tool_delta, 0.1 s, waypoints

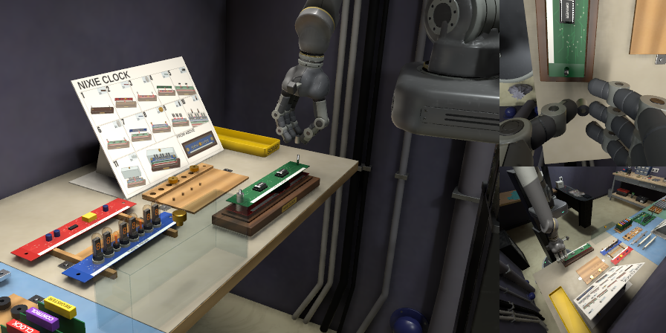R 137 409 1288, -9 99 5, -84 -10 53, 13, tips 0 -19 175, 30 15 177, 0 17 178, -30 16 177. Base. Camera 541, 1 36 93, 100 -3 0

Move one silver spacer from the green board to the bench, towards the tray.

R424543555500500500487t500503499i500500500m500497499r500500500 B500500500
